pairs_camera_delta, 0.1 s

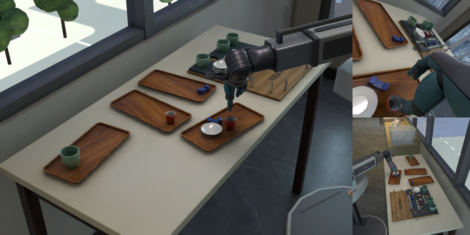R 181 -54 1570, 1 83 56, 10 -56 82, 53, tips 15 14 122, 24 81 123, 6 81 123, -8 31 78, -18 32 71. Base. Camera 1755, -2 -83 -56

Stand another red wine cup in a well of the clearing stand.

position x=-2 y=+23 z=-11 rotation rx=-0.6 ry=+0.9 rz=+0.8 grip=+1 thumb thumb_x=+0 thumb_y=+0 thumb_z=+0 index index_x=+0 index_y=+0 index_z=+0 middle middle_x=+0 middle_y=+0 middle_z=+0 ring ring_x=+0 ring_y=+0 ring_z=-1 little little_x=+0 little_y=+0 little_z=+0 | base forward=+0 left=+0 turn_left=+0.0
